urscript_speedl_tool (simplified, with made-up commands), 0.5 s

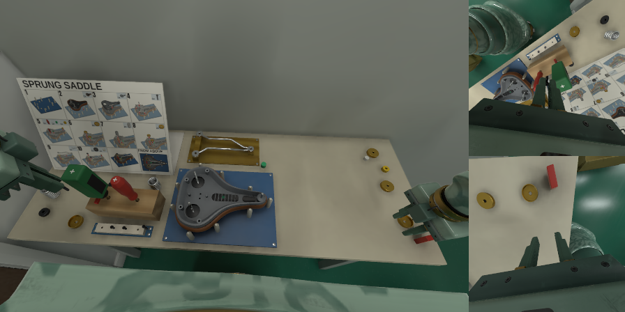R 428 521 144, -1 100 0, 14 0 -99, 32. L -349 354 174, 11 99 9, -67 0 75, 7. Base. Camera 613, 0 83 56, 100 0 0

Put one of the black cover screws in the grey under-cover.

right: speedl(in_tool([0.172, 0.055, 0.027, 0.01, -0.01, -0.06]), a=5)
right: rq_move(181)
left: speedl(in_tool([-0.171, -0.082, 0.082, 0.00, 0.00, 0.00]), a=5)
left: rq_move(244)
set_base([0.000, 0.000, 0.000])
